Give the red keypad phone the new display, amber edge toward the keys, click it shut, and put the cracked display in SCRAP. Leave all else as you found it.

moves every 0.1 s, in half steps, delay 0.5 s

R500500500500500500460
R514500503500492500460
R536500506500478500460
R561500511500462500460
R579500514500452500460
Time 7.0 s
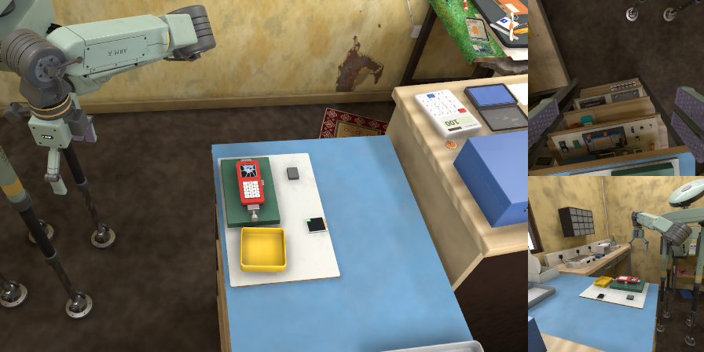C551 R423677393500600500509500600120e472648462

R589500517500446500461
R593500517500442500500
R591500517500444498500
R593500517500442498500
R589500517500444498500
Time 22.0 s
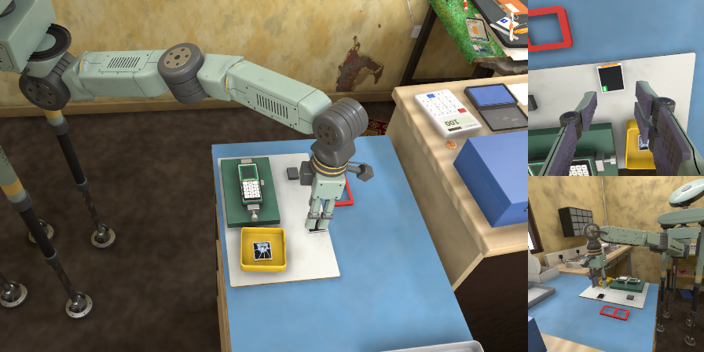C551 R542697386500600500508500400044e472658440

hold
R500514500
R500528498
R500534500
R498528500
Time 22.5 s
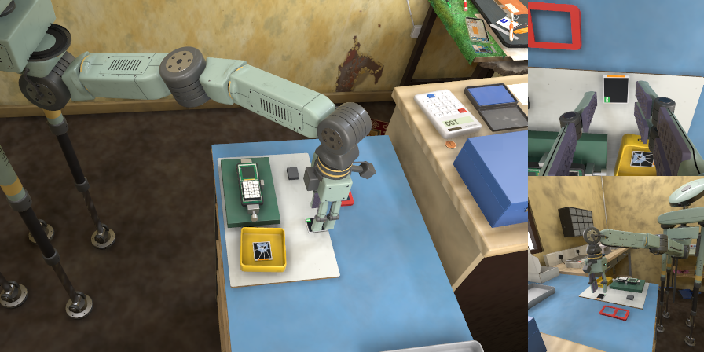C551 R544700387500600500519500402044e473660440

R500518500
R500510500
R500506500
hold
hold
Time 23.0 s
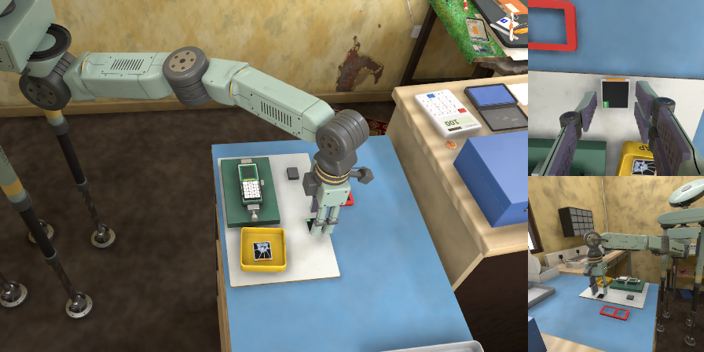C551 R544705387500600500518500402044e474661443

R500500500500500500487
hold
hold
hold
hold
hold
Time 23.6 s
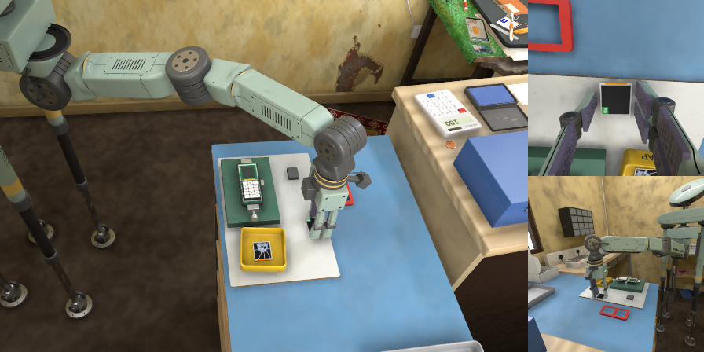C551 R544708387500600500518500402044e475662445

hold
hold
R500488500
R498474500500504500500
R488456505500514500500
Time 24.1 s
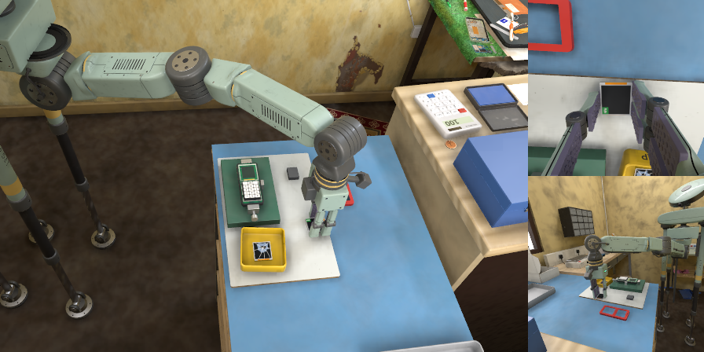C551 R544708387500600500518500402035e475662445

R477444515500526500500
R465448526500544500500
R452458535500560500500
R446474539500566500500
R444484539500568502500
R444492539502570502500
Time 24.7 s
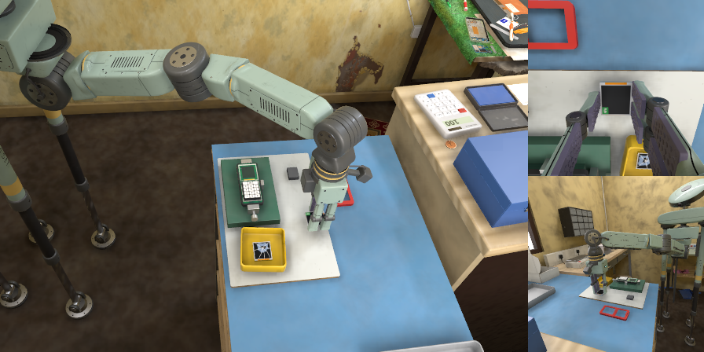C551 R542701388500600500511500401035e474660445

R442498539502572502500
R442500539500570502500
R442500539500570504500
R442502539502572502500
R444502537502570502500
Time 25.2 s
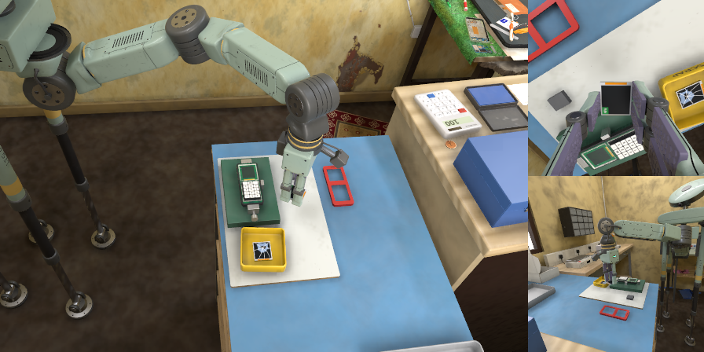C551 R529693398501600500456500410035e474652465

R450504533500560502500
R460508528500550502500
R477514517500530502500
R490520505500512502500
R498514500
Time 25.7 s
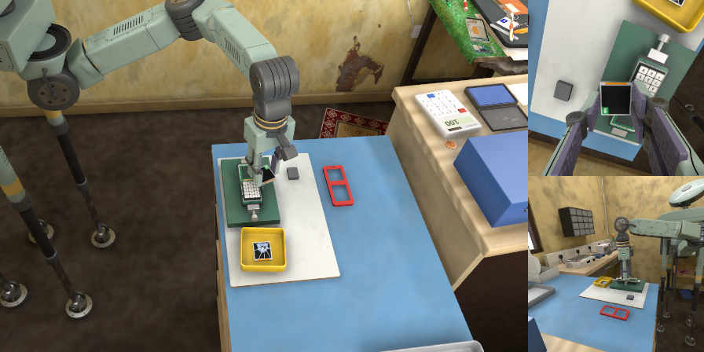C551 R513692409501600500410501457035e471651485

hold
hold
R500500500
hold
R500506500
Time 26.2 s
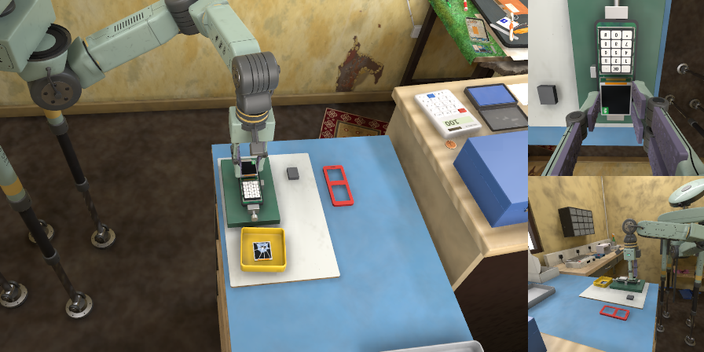C551 R506696414500600500401500486035e470654495

R500510500
R500512500
R500508500
R500504500
R500502500
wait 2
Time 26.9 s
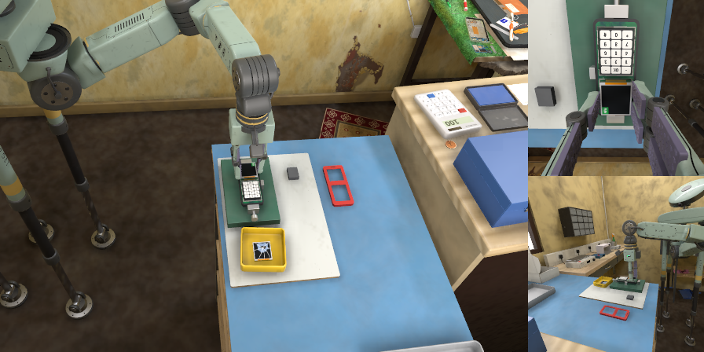C551 R506697414500600500401500486035e470655495

R500502500500502500510
R500502500500502500509
hold
hold
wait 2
R500486500
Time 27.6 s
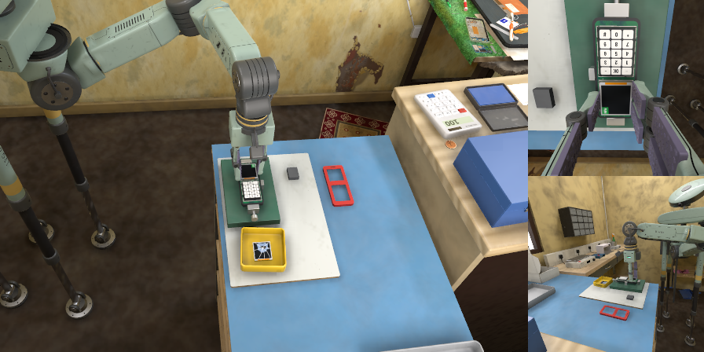C551 R506698414500600500401500487036e470655495

R504472500500500500518
R524472501
R548480503
R576490504
R594498505
R602504506
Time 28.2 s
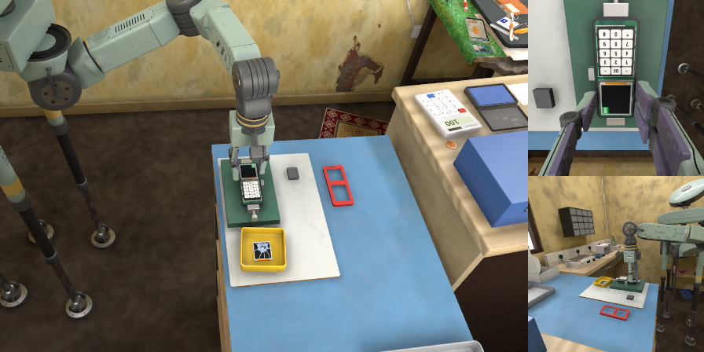C551 R506697414500600500401500487044e470655495

R604510506
R604514506
R598518505
R592522505
R582526504
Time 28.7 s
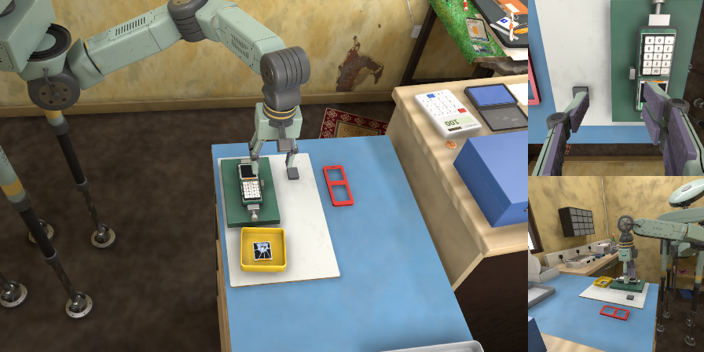C551 R521692414499600500401499487062e472654487

R560532503
R538534502
R522522501
hold
hold
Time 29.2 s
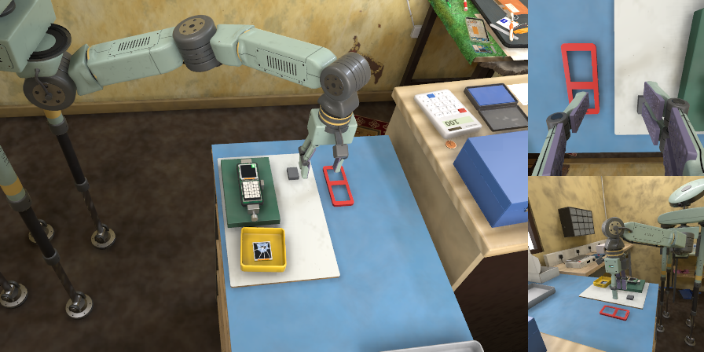C551 R548696415499600499401499487062e477659465

hold
R506518500500498500500
R510534501
R508536500
R502526500
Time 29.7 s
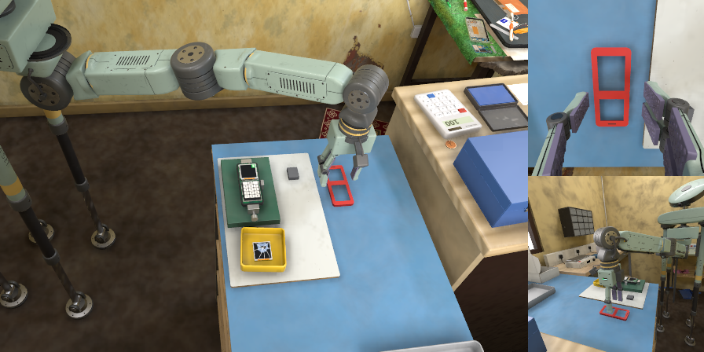C551 R557703416499600500401499487062e477663450

hold
R500504500
hold
R500500500500500500474
hold
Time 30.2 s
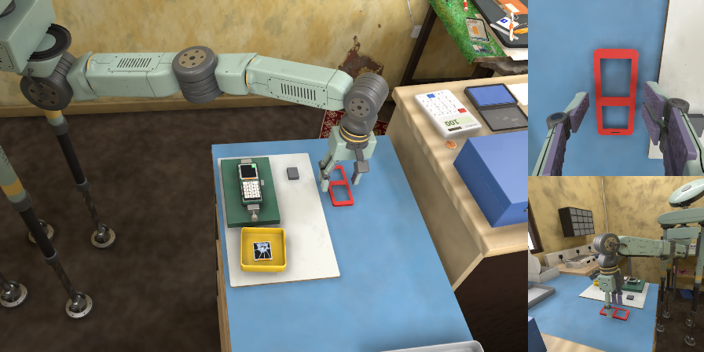C551 R559708416500600500401500486062e477666450

hold
hold
hold
hold
hold
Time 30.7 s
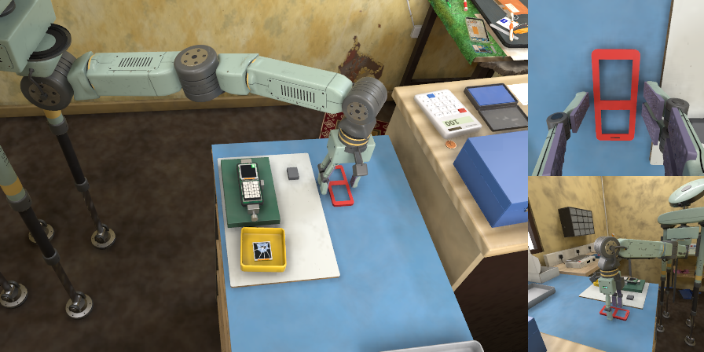C551 R558710416500600500401500486060e478667452

hold
hold
hold
R500488500
R496474500
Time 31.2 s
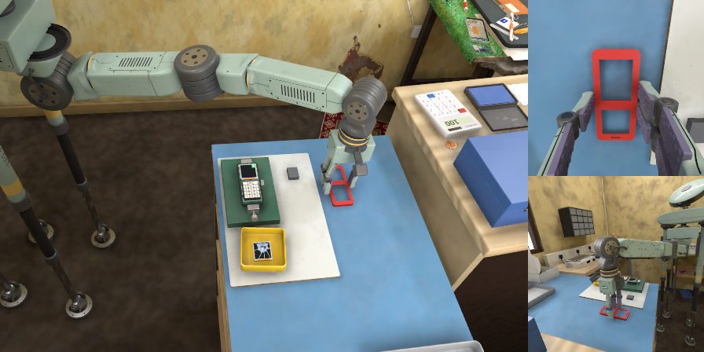C551 R558710416500600500401500486048e478667452

R480454497
R462442494
R441446489
R421456484
R407470483
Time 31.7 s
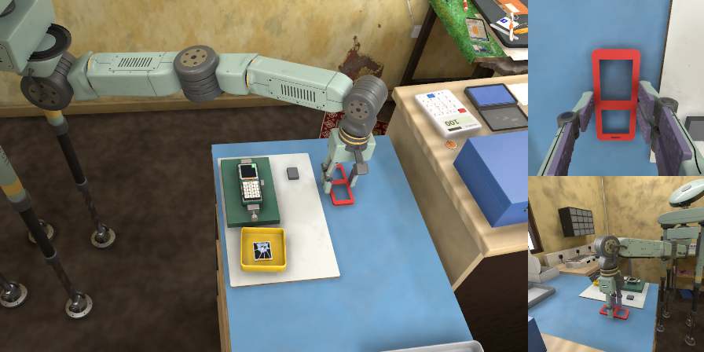C551 R558708416500600500401500486048e478666452

R397480480
R393488480
R389492478
R397498478
R403502479
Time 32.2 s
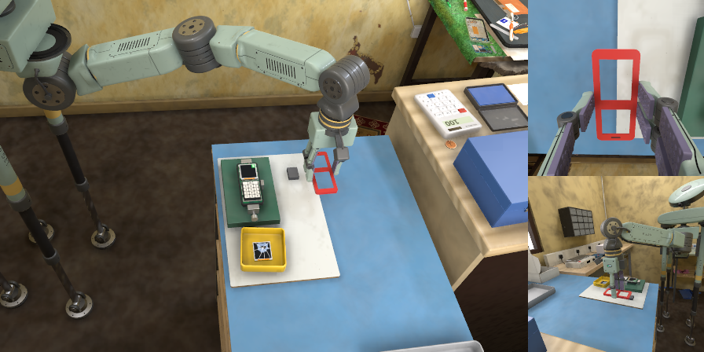C551 R544695413501600500401501486048e476658467

R429508486
R460514492
R482514495
hold
hold
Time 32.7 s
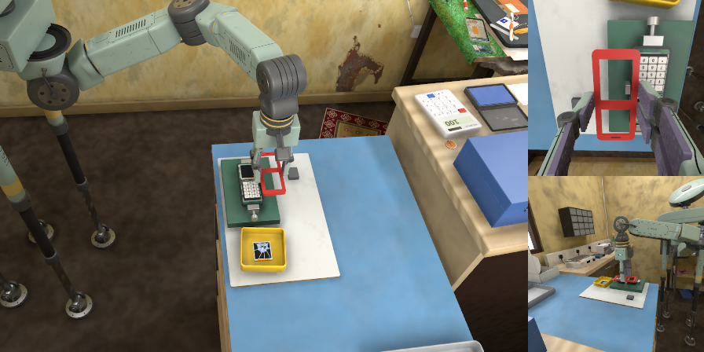C551 R515692408501600500401501486048e473654484

hold
R502508500
R500514500500502500500
R500516500
R500514500
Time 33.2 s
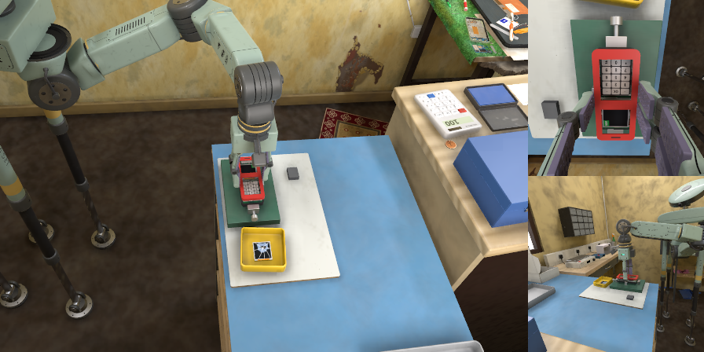C551 R507695407500600500401500486048e472654488

R500512500
R500512500
R500516500
R502520500
hold
